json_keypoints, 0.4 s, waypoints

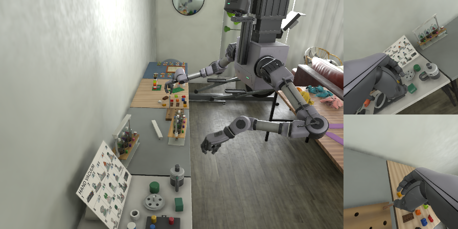R 389 -725 202, 2 -1 -100, 62 -78 2, 21, tips 15 29 125, 22 65 125, 5 64 125, -11 40 66, -27 38 59. L 399 350 322, 16 -5 -99, -95 25 -17, 23, tips 15 -28 124, 22 -66 125, 5 -66 125, -11 -40 66, -27 -38 60. Base. Camera 821 1359 1092, -19 -87 -46, -98 21 1
{"right": {"points": [386.8, -724.5, 322.3, 375.7, -709.3, 202.0, 401.4, -741.4, 202.6], "thumb": [14.6, 28.8, 124.9], "index": [22.1, 65.4, 125.1], "middle": [5.0, 64.5, 124.9], "ring": [-11.3, 39.8, 65.7], "little": [-27.1, 37.6, 59.1]}, "left": {"points": [379.5, 355.5, 440.7, 378.6, 355.4, 318.7, 420.0, 344.4, 326.2], "thumb": [15.1, -27.6, 124.2], "index": [22.2, -66.1, 125.1], "middle": [5.0, -66.1, 125.4], "ring": [-11.3, -40.0, 65.9], "little": [-27.0, -37.6, 59.7]}, "base": [0.0, 0.0, 0.000]}

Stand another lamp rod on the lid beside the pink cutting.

{"right": {"points": [379.2, -741.9, 304.5, 365.8, -725.8, 184.6, 389.9, -759.4, 184.5], "index": [21.9, 64.9, 125.1], "middle": [5.0, 64.4, 124.9], "ring": [-11.5, 39.8, 65.5], "little": [-27.4, 37.7, 58.8]}, "left": {"points": [379.7, 355.6, 440.7, 378.7, 355.6, 318.7, 420.2, 344.6, 326.2], "thumb": [15.1, -27.9, 124.2], "index": [21.8, -65.3, 125.1], "middle": [5.0, -65.9, 125.4], "ring": [-11.3, -40.0, 66.0], "little": [-27.1, -37.5, 59.8]}, "base": [0.0, -0.1, 0.000]}
